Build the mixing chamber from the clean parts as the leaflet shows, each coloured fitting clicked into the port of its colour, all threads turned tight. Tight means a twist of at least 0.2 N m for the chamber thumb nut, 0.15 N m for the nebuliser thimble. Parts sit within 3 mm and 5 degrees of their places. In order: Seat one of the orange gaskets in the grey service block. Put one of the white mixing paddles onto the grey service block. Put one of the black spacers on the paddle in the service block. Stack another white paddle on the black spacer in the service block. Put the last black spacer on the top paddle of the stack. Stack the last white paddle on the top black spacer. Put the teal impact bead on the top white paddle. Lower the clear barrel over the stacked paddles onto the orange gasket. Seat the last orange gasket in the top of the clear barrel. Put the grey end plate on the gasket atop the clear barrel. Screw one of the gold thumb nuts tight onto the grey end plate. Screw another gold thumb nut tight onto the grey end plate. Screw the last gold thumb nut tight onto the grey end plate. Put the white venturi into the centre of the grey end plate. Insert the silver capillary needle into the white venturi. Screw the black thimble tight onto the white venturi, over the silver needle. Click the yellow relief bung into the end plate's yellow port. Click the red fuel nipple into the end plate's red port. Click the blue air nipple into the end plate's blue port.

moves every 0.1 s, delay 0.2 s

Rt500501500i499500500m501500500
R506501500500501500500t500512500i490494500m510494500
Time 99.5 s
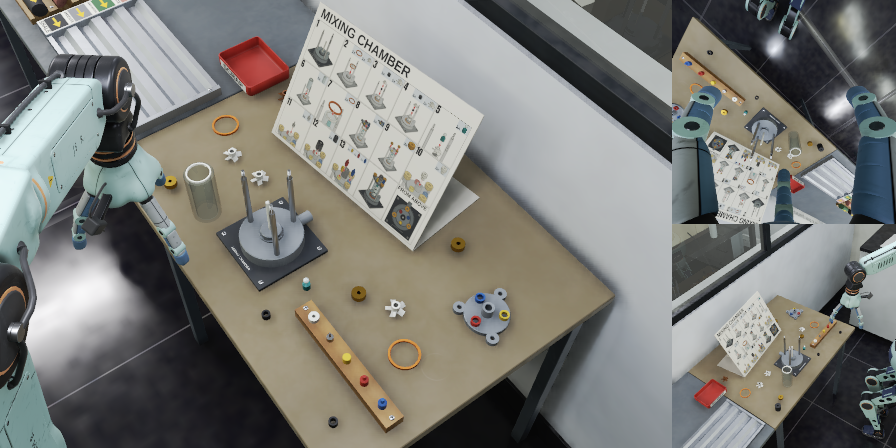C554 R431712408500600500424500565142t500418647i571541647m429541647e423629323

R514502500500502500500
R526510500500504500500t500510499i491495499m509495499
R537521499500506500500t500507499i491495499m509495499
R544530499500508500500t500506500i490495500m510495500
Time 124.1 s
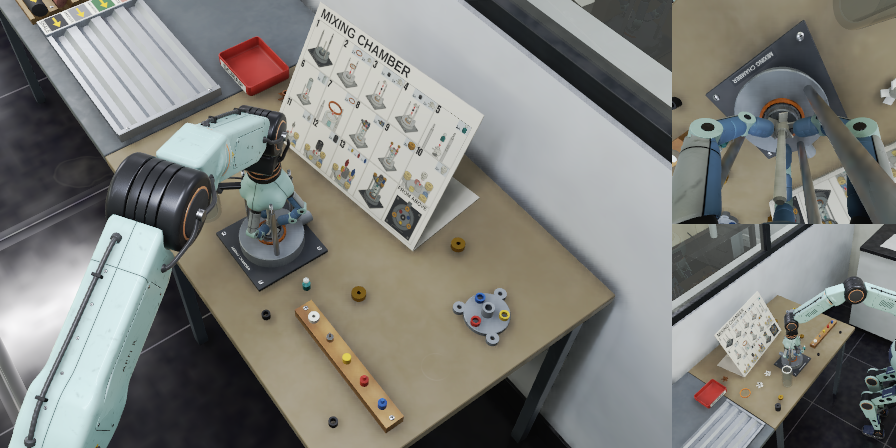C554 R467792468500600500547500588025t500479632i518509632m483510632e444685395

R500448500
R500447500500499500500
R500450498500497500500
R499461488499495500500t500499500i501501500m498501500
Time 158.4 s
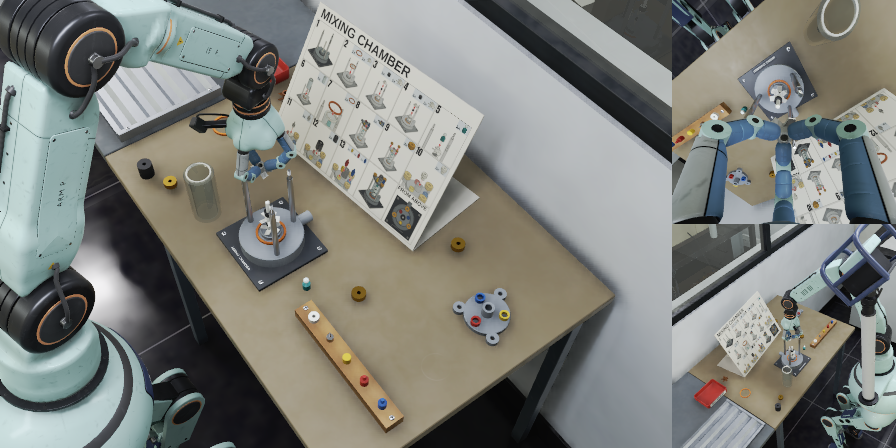C554 R466756468500600501546499589012t500487632i512506633m487507632e425638415

R500526500
R500519500
R500509499
hold
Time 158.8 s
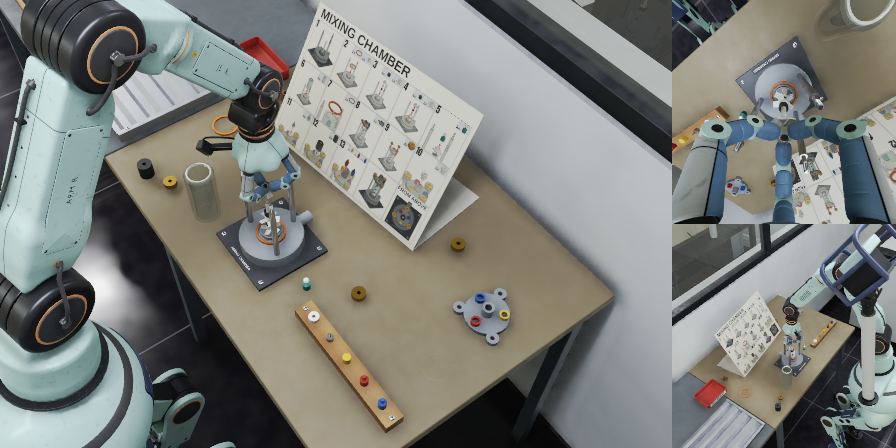C554 R467768467500600500546500589012t500487632i512506633m487507632e430641419

hold
hold
R500508501
R501515501
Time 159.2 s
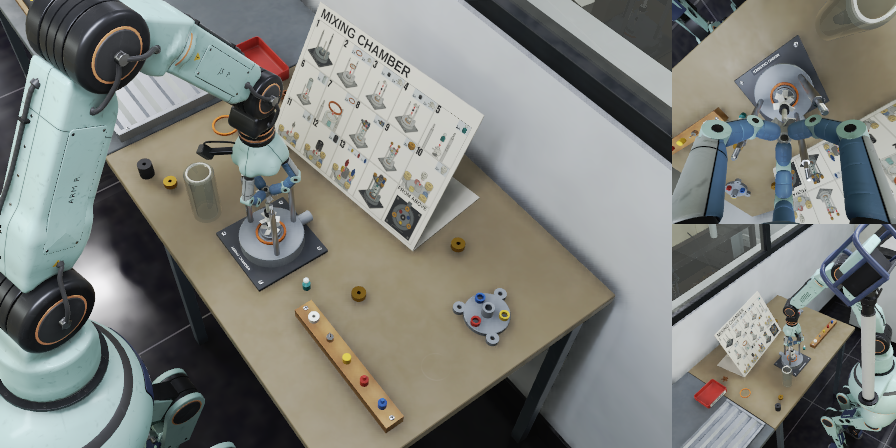C554 R467769467501600500546500589012t500487632i512506633m487507632e430642420

R501515500
R500512500
R500512500
R500514500
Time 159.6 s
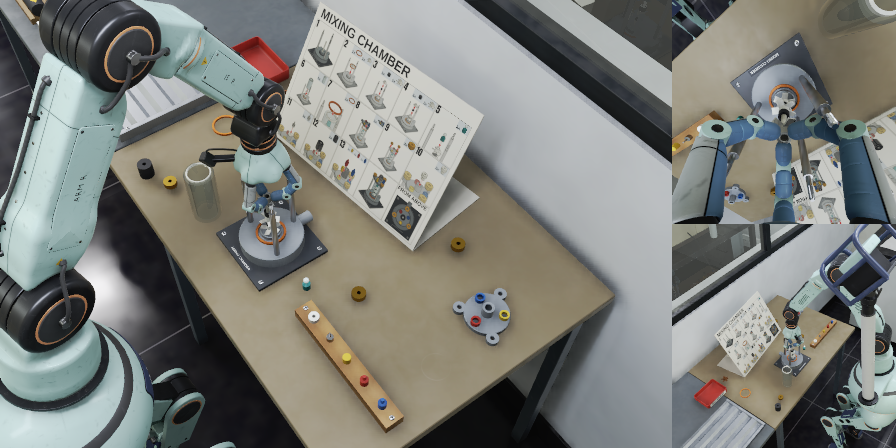C554 R467775467500600500546500589012t500487632i512506633m487507632e433644423

R500513500
R500509500
R500504500
hold
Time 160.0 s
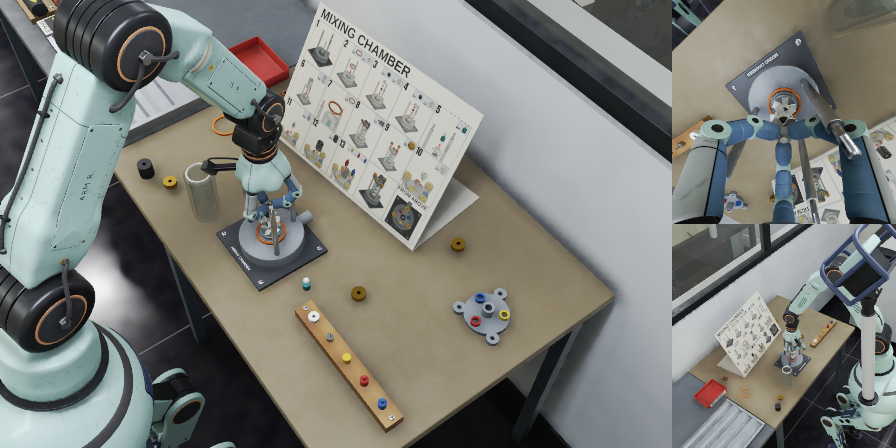C554 R467780467500600500546500589012t500487632i512506633m487507632e435646426

hold
Rt500502499i497499498m503498498
Rt500501500i499499500m501499500
Rt500499500i501501500m499501500
Rt500497500i503502500m497502500
Rt500495500i504503500m496503500
Rt500493500i505503500m495503500
Rt500495500m498502500
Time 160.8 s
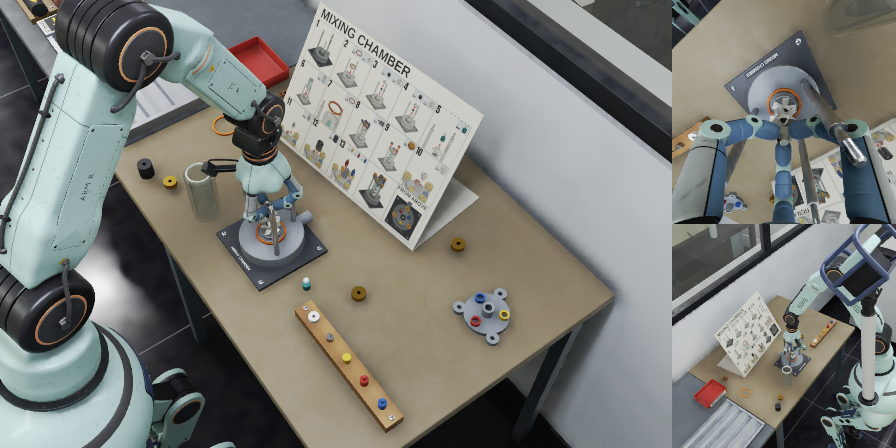C554 R467780467501600500546500589015t500486632i513507633m486507632e436647426

Rt500498500
R500499500
R500491500
R500479500
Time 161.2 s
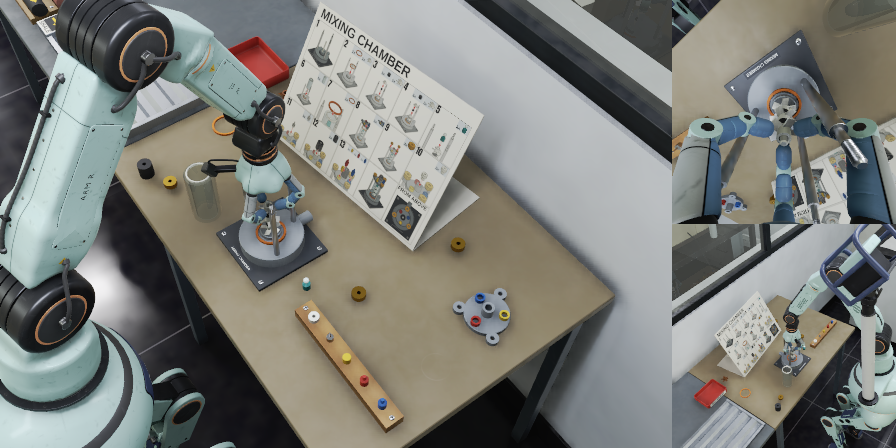C554 R467781467501600500546500589025t500479632i518510633m482510632e436647426

R500465500
R500454500500499500500t500498500i501501500m499501500
R503447496500495501500
R507445490500490501500
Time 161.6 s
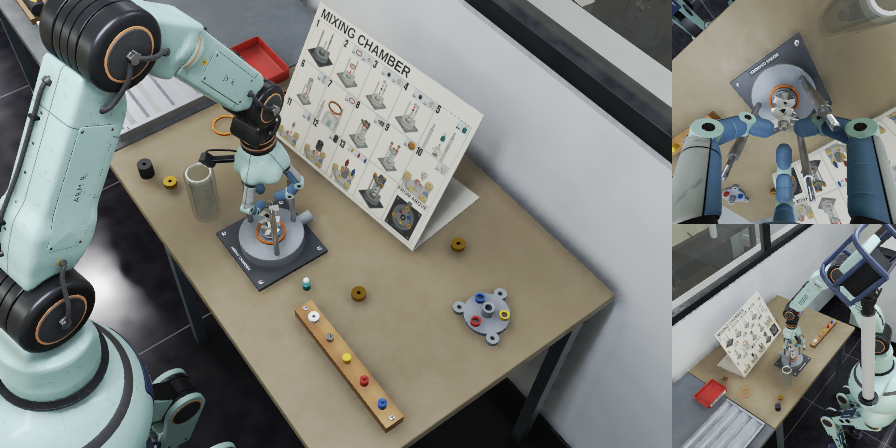C554 R467772467501600500546499589025t500480633i518510633m482510632e432643422

R513446481499484500500
R518449473499480500500
R520467469499480500500
R521488467499481500500
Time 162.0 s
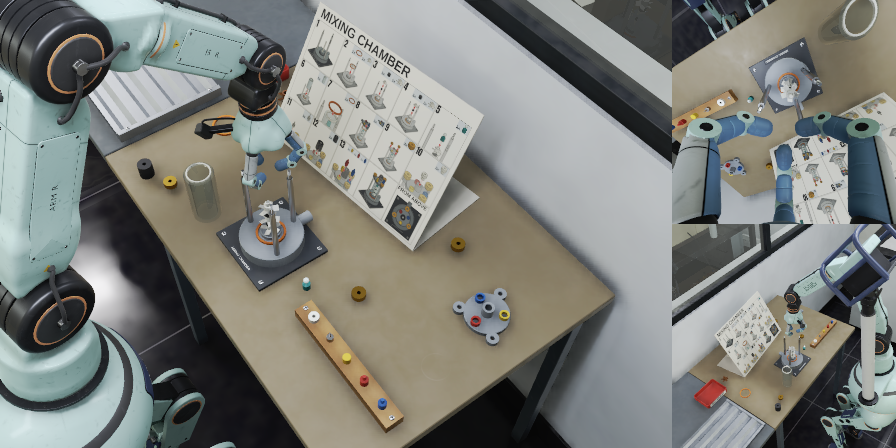C554 R470748462501600501532499595028t500478632i519511633m481511632e422635409

R520516470499479500500
R517540475499477500500
R512554483500475500500
R508563488500474500500
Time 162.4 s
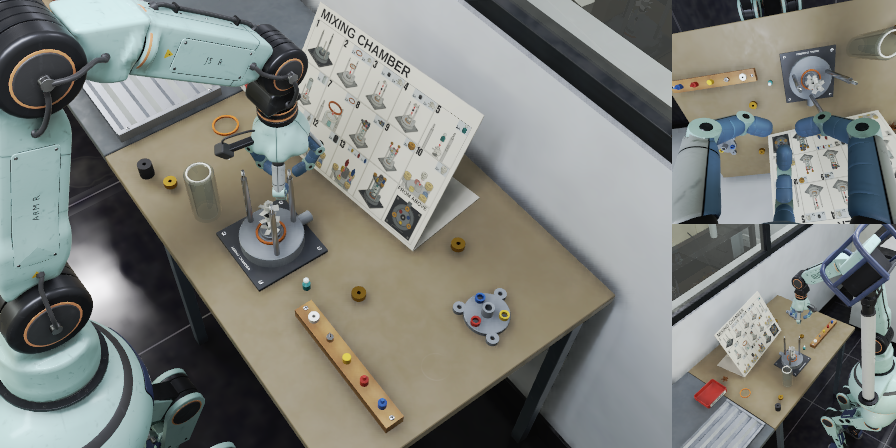C554 R479742449500600500502500600028t500478632i519511633m481511632e420633403

R505566491499474499500
R504564494500475499500
R502563496500476499500
R501559497500480499500
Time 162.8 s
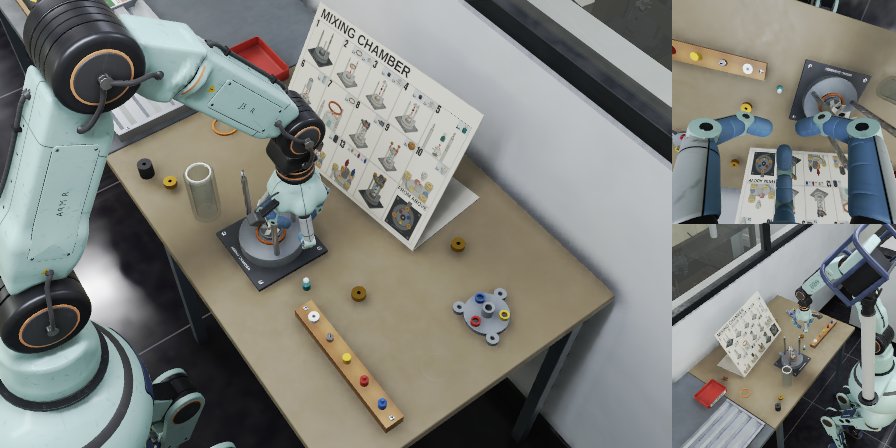C554 R483767443500600500465500594028t500478632i519511633m481511632e434640411

R500549499500485499500
R500534500500490499500
R499519500
R499506500500498500500
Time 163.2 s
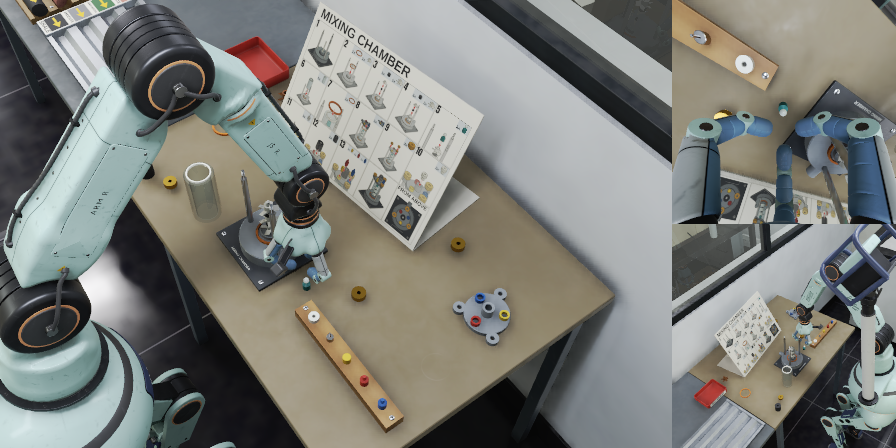C554 R484792442500600500439500579028t500478632i519511633m481511632e449652420

hold
hold
R501507499
R501514498
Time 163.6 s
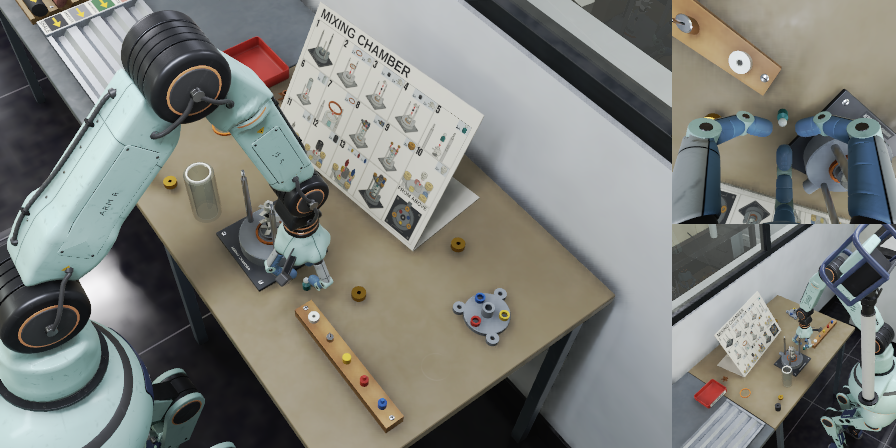C554 R484797442500600500434500575028t500478632i519511633m481511632e452655422

R501516499
R500515500
R500514500
R500513500t500506500i495497500m504497500
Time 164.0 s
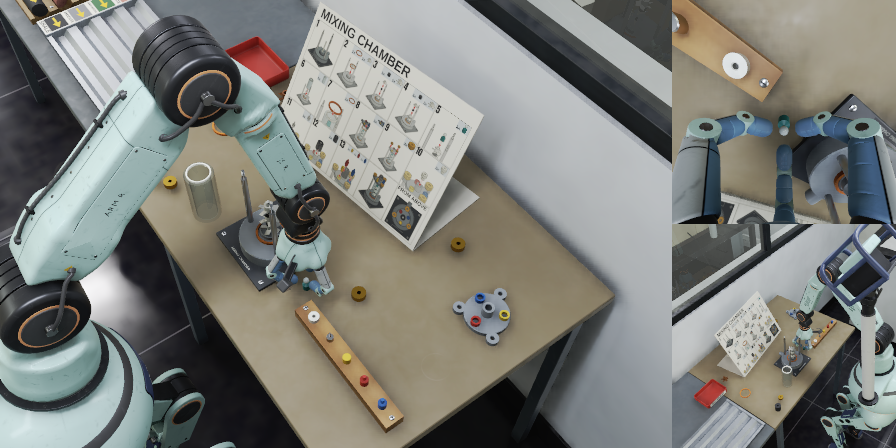C554 R484802441500600500434500576028t500478632i519511633m481511632e455659424

R500509500
hold
R500501500t500504500i495497500m504498500
Rt500503500i495497500m504498500
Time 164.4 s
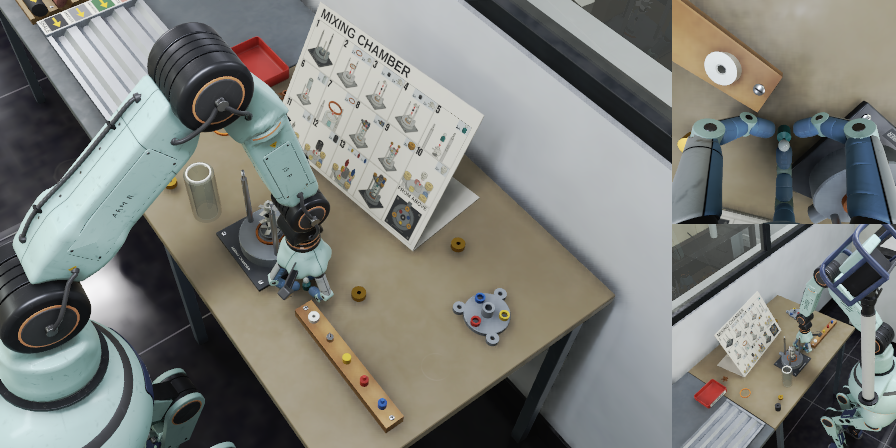C554 R484807441500600500435500576021t500482633i516509633m484509632e458663425

Rt500504500i495497500m504498500
Rt500502500i499499499m502499500
Rt500501498i497498497m502499498
Rt500502497i495497495m504497496
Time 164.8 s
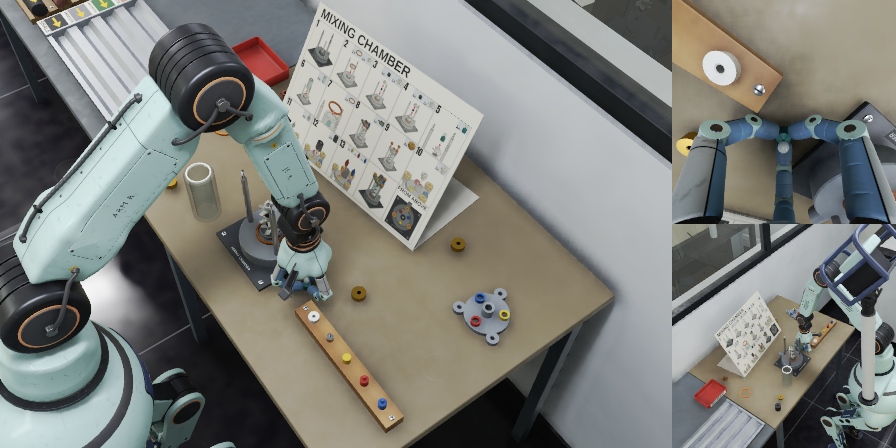C554 R484808441500600500435500576012t500486633i512507634m487507633e458663426

hold
Rt500502499i496498498m504498498
R500498500500501500500
R500491500500502500500
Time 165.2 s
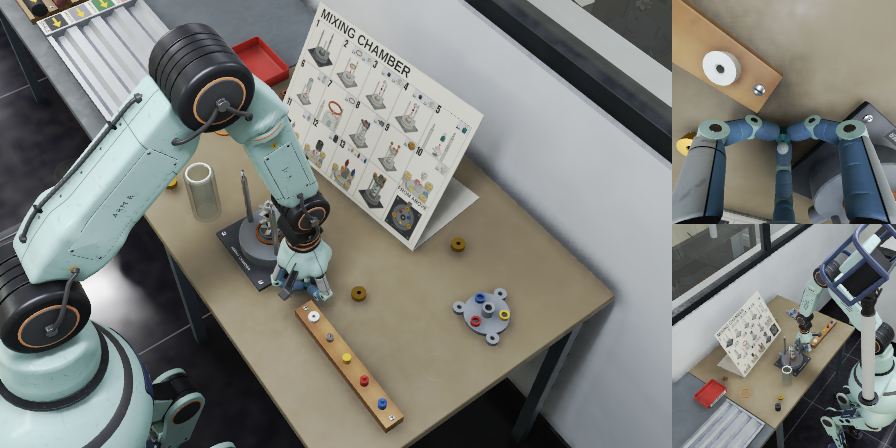C554 R484808441500600500435500576011t500486632i511506632m488507632e458663426

R500482500500503500500
R500471500500507500500
R499461501500511500500
R499451501500515500500
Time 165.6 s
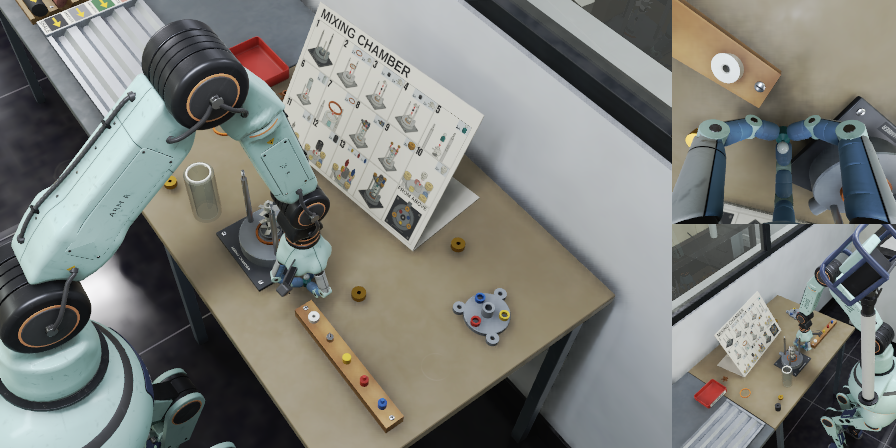C554 R484803441500600500437500577011t500486632i511506632m488507632e456660424

R498443502500518500500
R498440504500521500500
R497439506500523501500
R495439508500523501500
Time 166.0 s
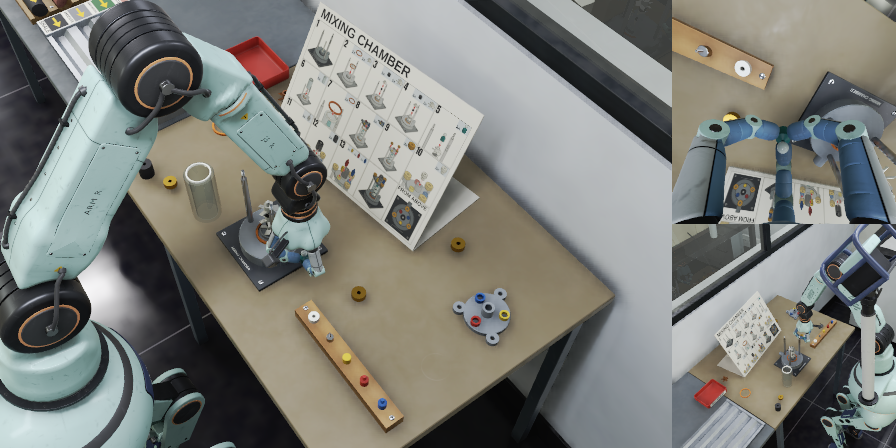C554 R484783442501600500455500589011t500486632i511506632m488507632e443647417

R494441510500523501500
R491442515500524501500
R487447520500524501500
R484463526500521501500
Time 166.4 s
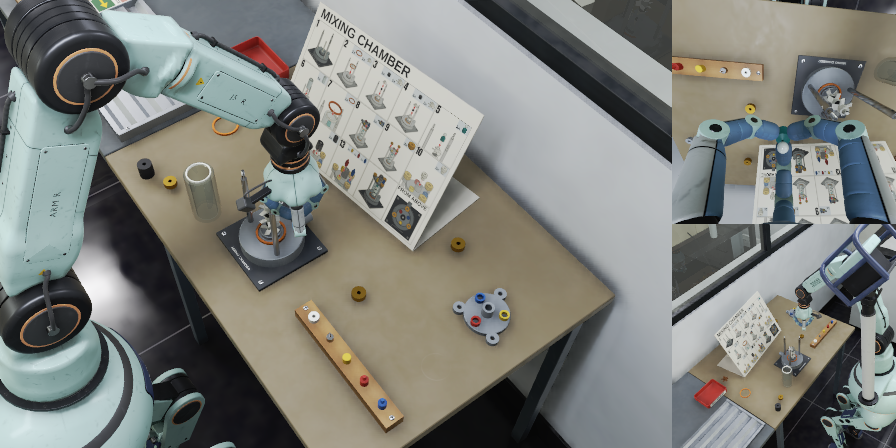C554 R481756445501600501488500599011t500486632i511506632m488507632e426636407

R481482531500518501500
R480509533500517501500
R480531532500518500500
R485544525500517500500
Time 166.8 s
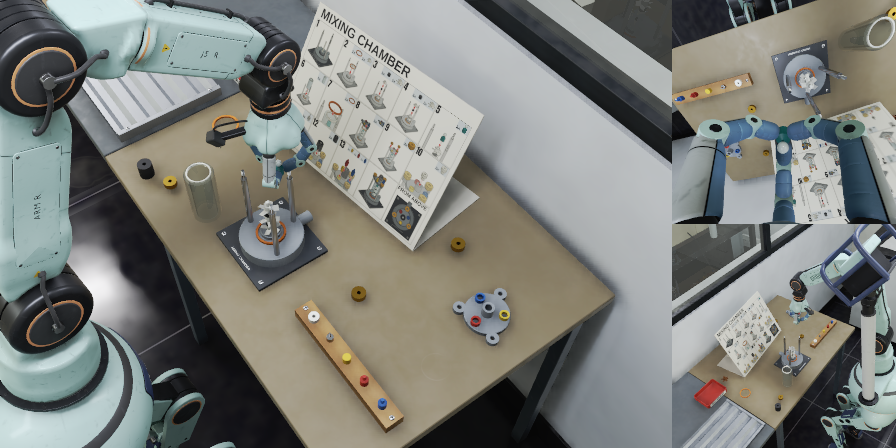C554 R474739456501600500520500598011t500486632i511506632m488507632e419633404

R490547516501514501500
R495543508501509501500
R498536502
R500529500
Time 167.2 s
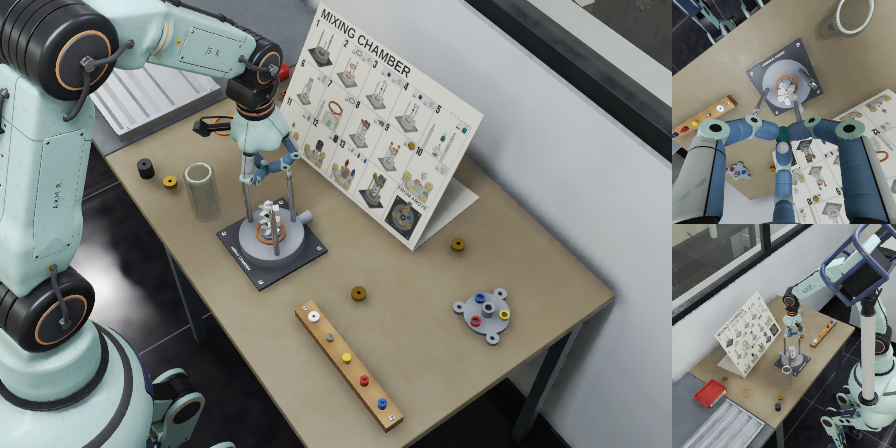C554 R468756466500600500544500590011t500486632i511506632m488507632e425637414

R500525500
R500514500
R500505499
hold
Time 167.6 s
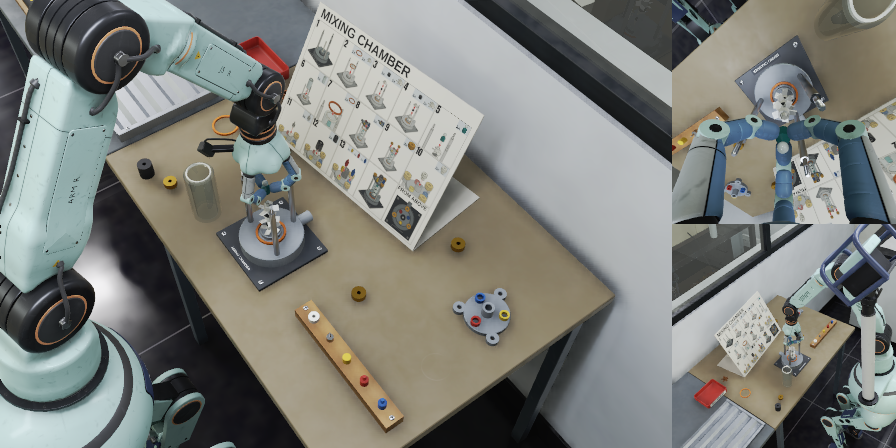C554 R467769467500600500546500589011t500486632i511506632m488507632e431642421

hold
R500507501
R499514502500500499500
R499514502
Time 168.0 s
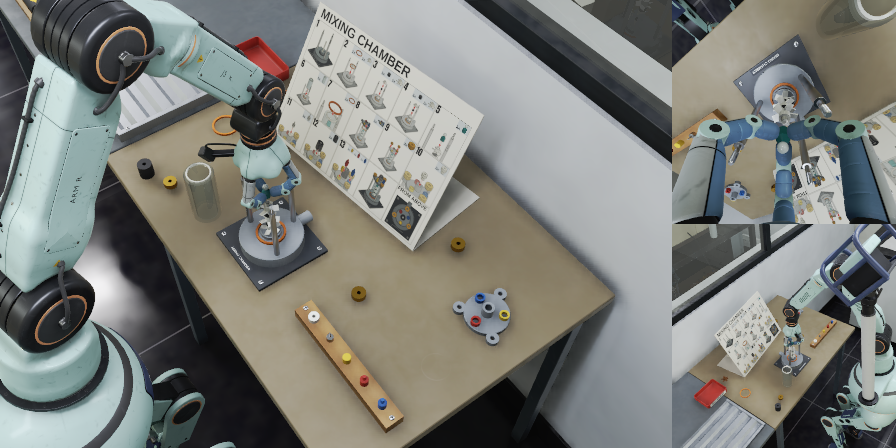C554 R467770467500600500546500589011t500486632i511506632m488507632e431642421

R500510500
R500508499
R500508500
hold
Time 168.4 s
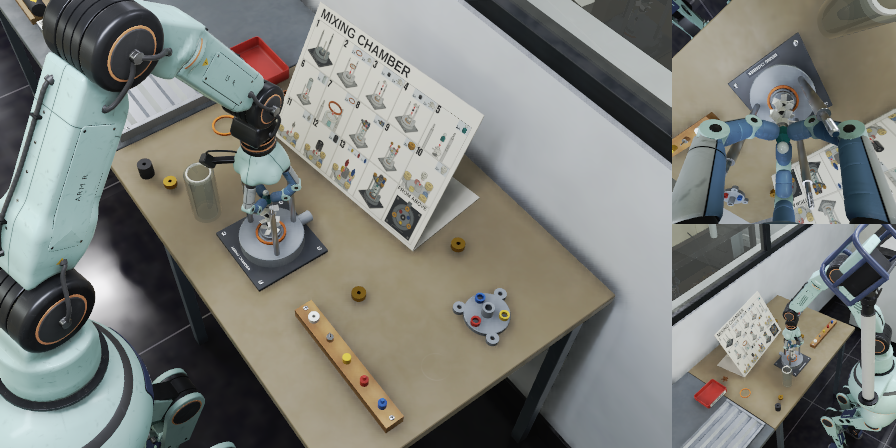C554 R467776467501600500546500589011t500486632i511506632m488507632e433645424

R500502500
R500501500
hold
Ri498498498m502498498
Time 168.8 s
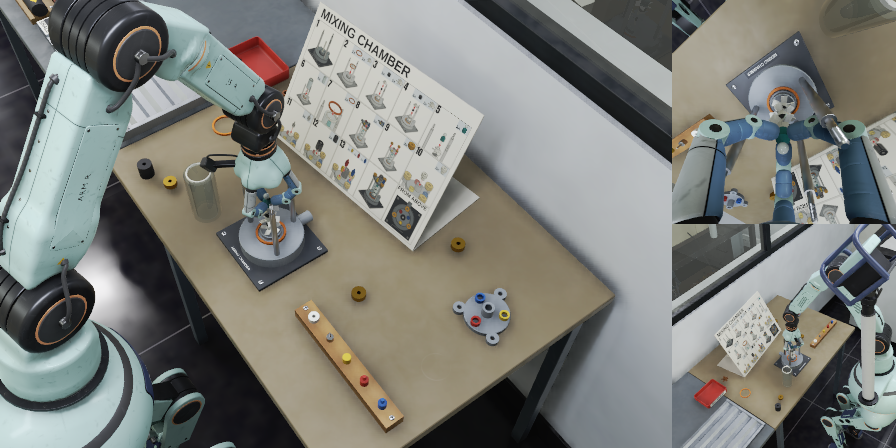C554 R467778467501600500546499589011t500486632i511506632m488507632e434646425

Rt500501500i499499500m501499500
Rt500499500i501501500m499501500
Rt500497500i503502500m497502500
Rt500495500i504503500m496503500
Rt500494500i506504500m495503500
Rt500497500
Rm498501501
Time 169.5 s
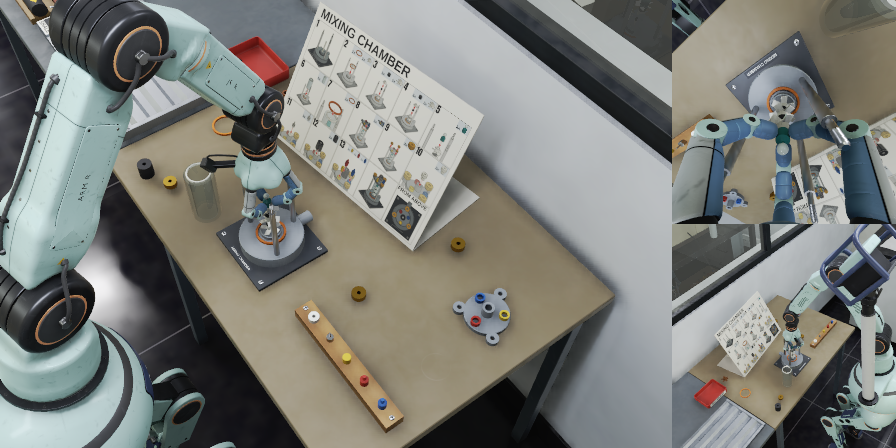C554 R467778467501600500546499589017t500483632i513507632m485508632e434646425

R500498500t500500501
R500492500
R500483500
R500472500
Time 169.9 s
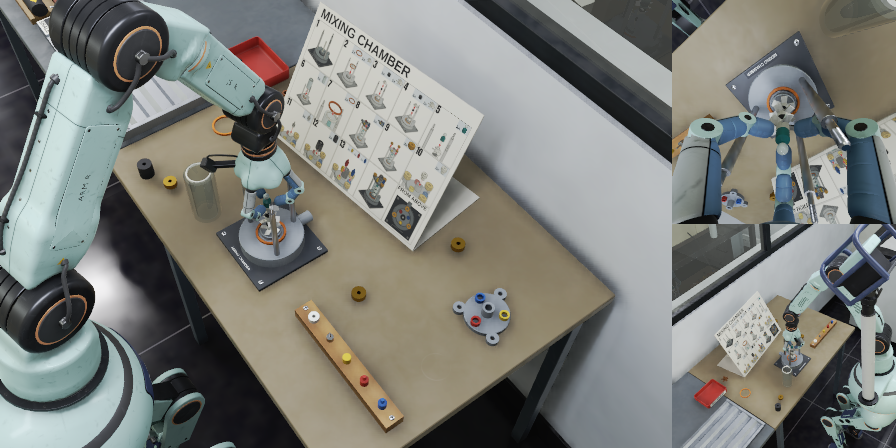C554 R467778467501600500546500589025t500480632i518510632m482510632e434646425

R500464500
R500466500
R500475500
R500486500
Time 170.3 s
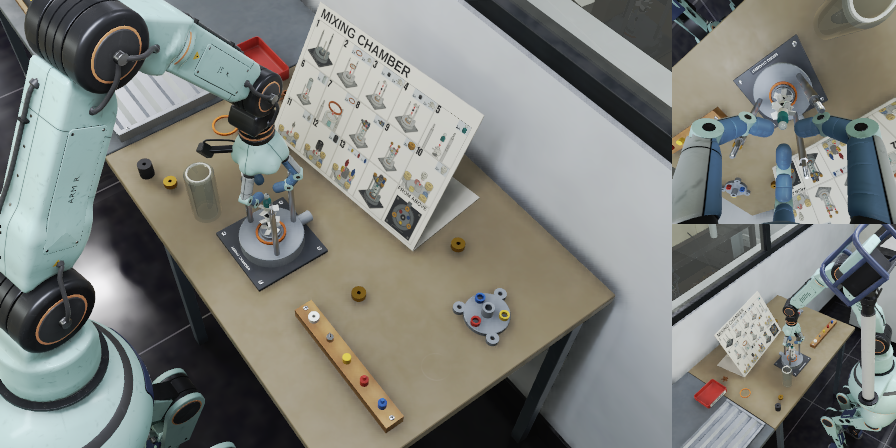C554 R467766467501600500546499589026t500479633i518511632m482510633e429641419

hold
hold
hold
Rt500498502i502501502m498501502
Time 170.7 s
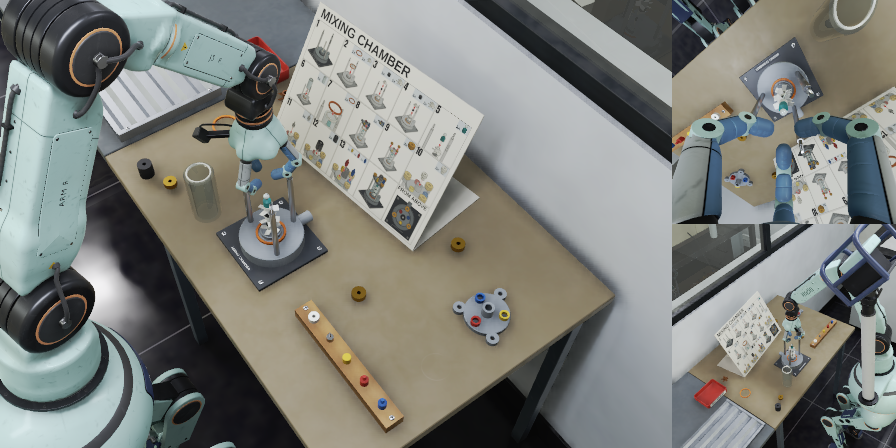C554 R467759467501600500546499589026t500479633i518511632m482510633e426638416

Rt500485511i513507511m487508511
Rt500466515i532518516m468519516
Rt500450512i545526512m455526512
Rt500459504i540523503m460523503
Rt500471498
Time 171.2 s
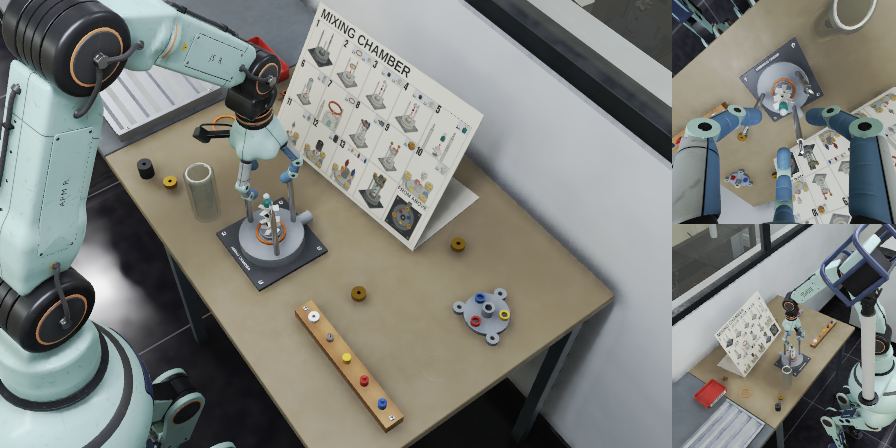C554 R467759467501600500546499589073t500456647i538522647m461522647e426638416

Rt500487497
hold
hold
R499495501t500512500i489494500m510494500
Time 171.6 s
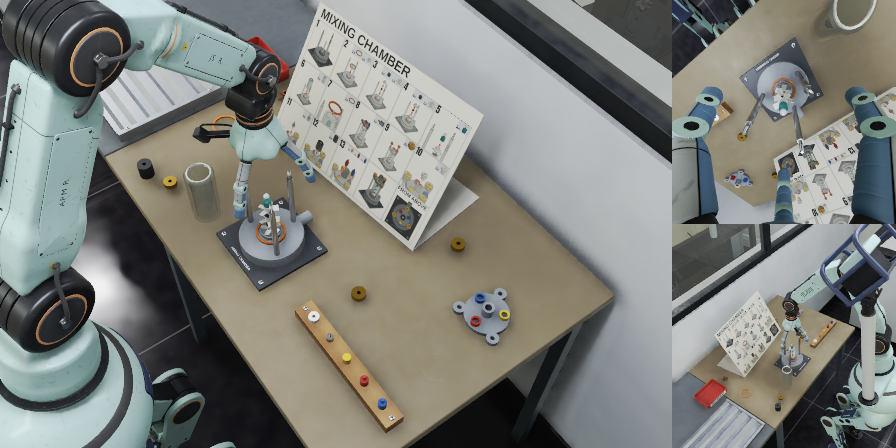C554 R467759467501600500546500589142t500419647i570540647m430540647e426638416

R496490502t500513500i489494500
R491487505t500511500i490494500m509495500
R486487509t500507499i491495499m508496499
R479488513t500505500i490494500m509495499
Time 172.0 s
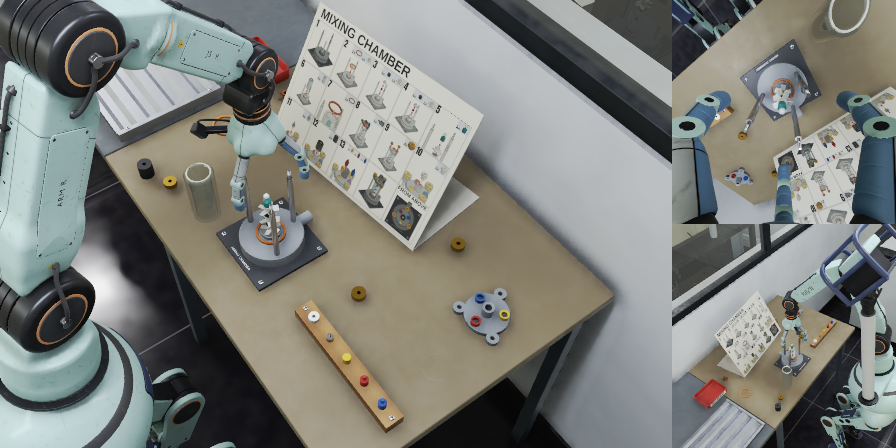C554 R466756468501600500546499589125t500430647i560535647m439535647e425638415

R474490516t500505500i490494500m509495499
R471495517t500506500i489494500m510494500
R470499518t500507500i490494500m511494500
R470503518t500508500i496498500m510494500
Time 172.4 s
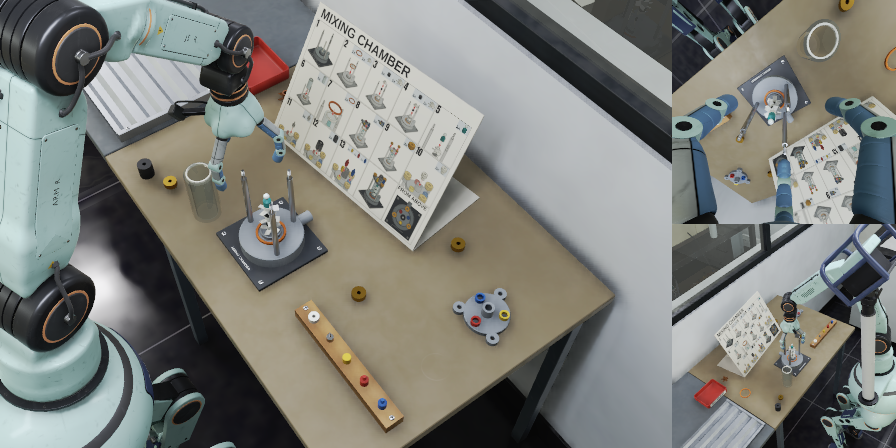C554 R456752474501600500546499589104t500436647i550529647m449530646e421636414

R471507517t500508500i496498500m504497500
R473514516t500509500i497498500m503498500
R475519515t500509500
R480523513t500499500i496497500m505497500
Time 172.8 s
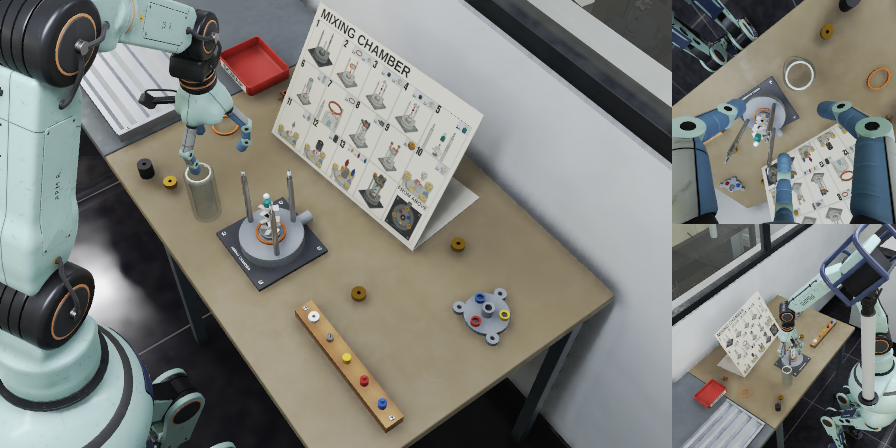C554 R443754482501600500546499589085t500446647i542525647m458524647e419636417

R484526510t500503500i491495499m509495499
R490526506i498499500m502499500
R495523503t500508499i495498499m504498499
R498517501t500502500i504503501m495503501
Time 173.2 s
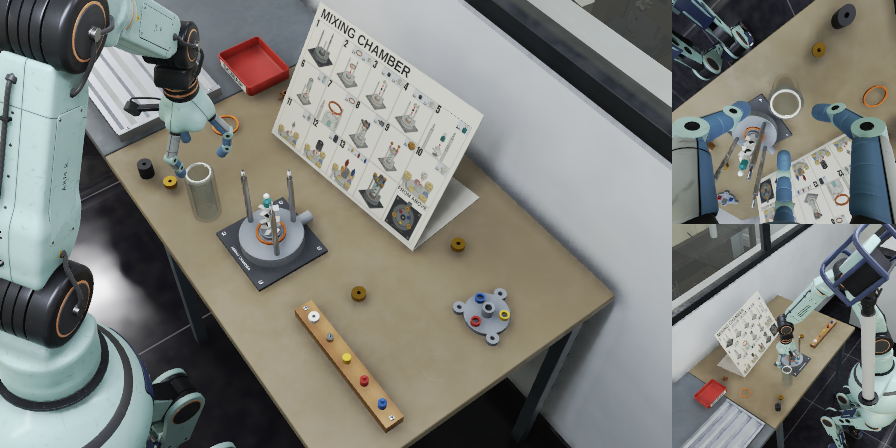C554 R435764487501600500546500589072t500451647i536521646m464520646e419640425

R499512500i504502500
hold
R500502500
hold
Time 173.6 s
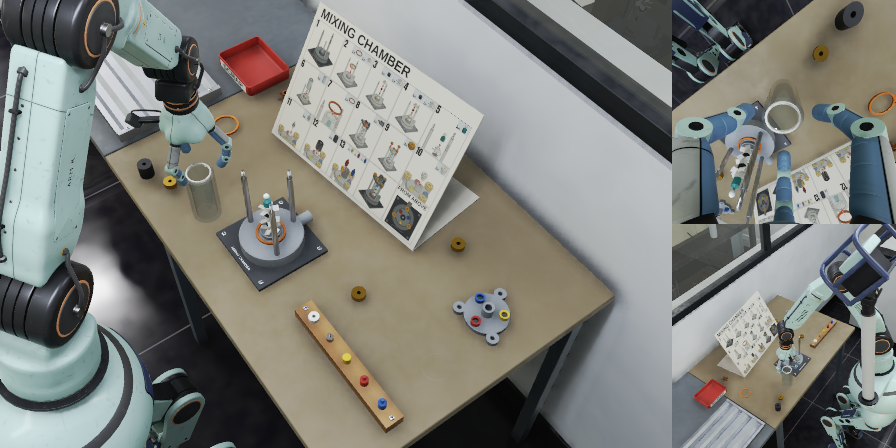C554 R434771487501600500546500589074t500455647i538522647m461522647e421643431

hold
R500508499
R500517499
R500520499
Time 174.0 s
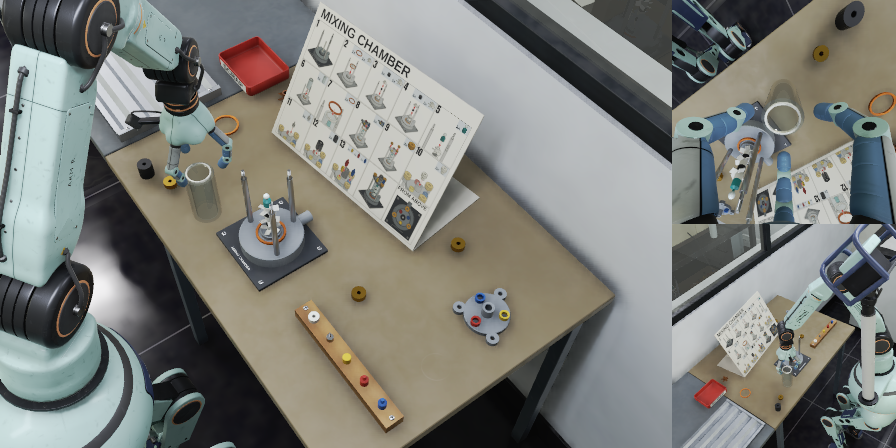C554 R434772487501600500546499589076t500454647i540523646m460523647e421643431

R500517500t500505500i496498501m505497500
R500511500
R500505500t500505500i496498500
Rt500505500i495497500m505497500
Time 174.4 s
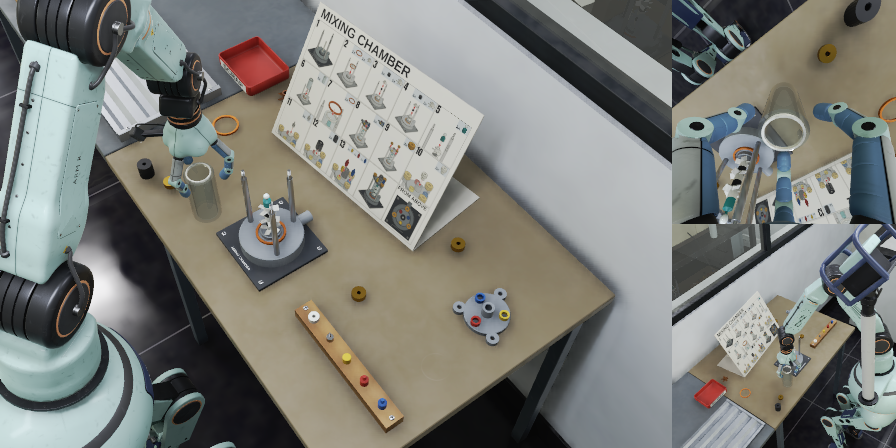C554 R434780487501600500546500589072t500457647i538522647m462522647e422647436

Rt500505500i495497500m505497500
Rt500506500i495497500m505497500
Rt500506500i495497500m505497500
Rt500506500i495497500m505497500
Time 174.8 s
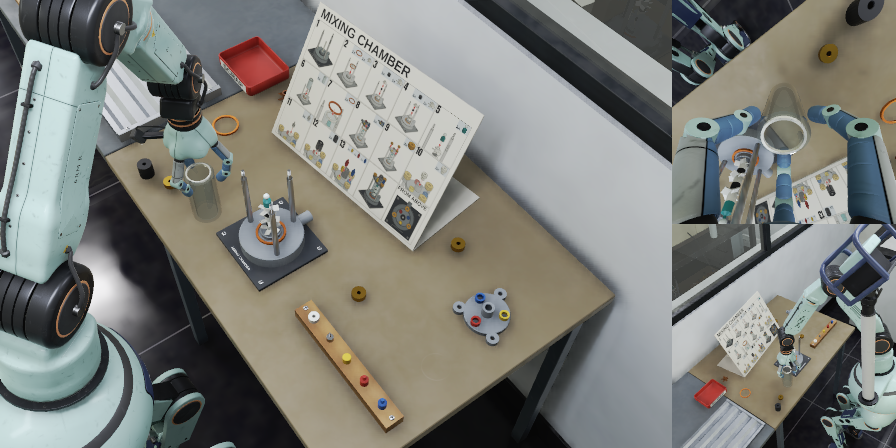C554 R434780487501600500546499589059t500463647i533519647m468519647e423647436

Rt500501499i499499499m502499499
Rt500505498i494496498m507496498
Rt500510497i488493496m512493496
Rt500513496i485491494m515491494
Ri485492495
R500498500
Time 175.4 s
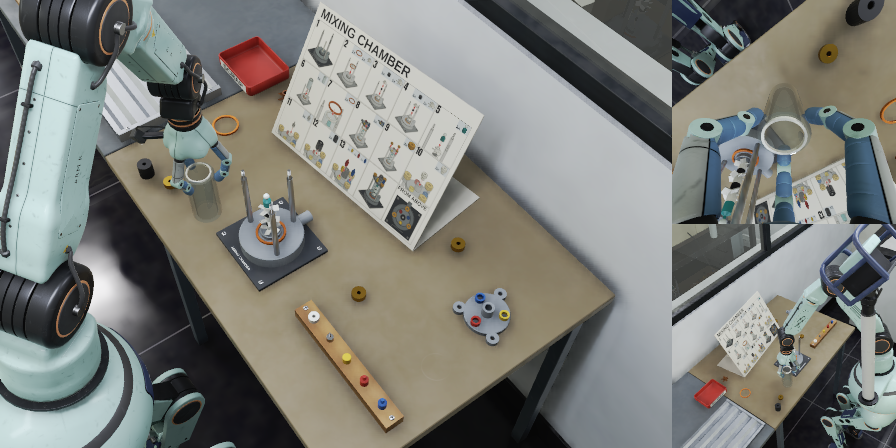C554 R434780487501600500546499589052t500466647i530517647m471517647e423647436

R500491500
R500482500
R501472499
R501463499
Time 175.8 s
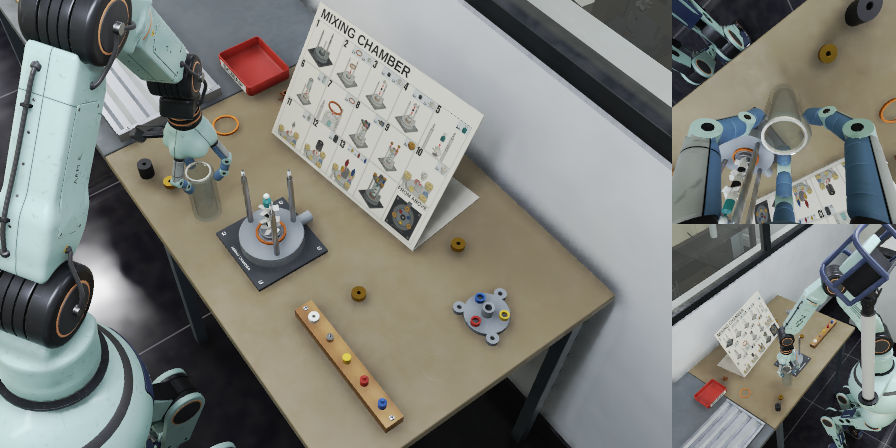C554 R434779487501600500546499589051t500467646i529517646m471517647e422647435

R502455499
R504450498
R507449496
R509450495499500501500
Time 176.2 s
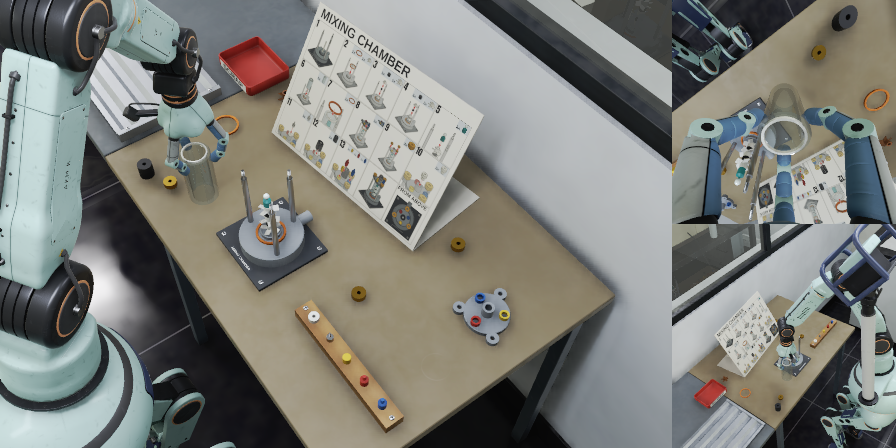C554 R434763487501600501546499589051t500467646i529517646m471517647e419640425

R512450493
R516452491
R522456488
R528460484
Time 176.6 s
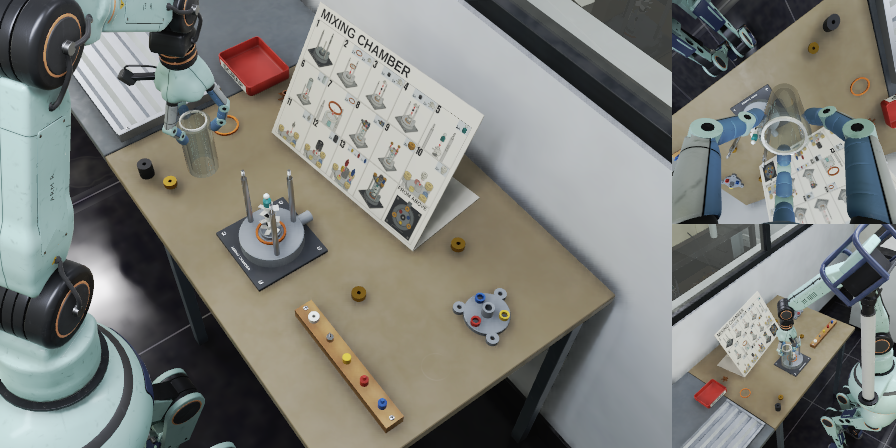C554 R438741484500600500546500589051t500467646i529517646m471517647e416634412

R534472480
R540484477
R542501475
R539516477
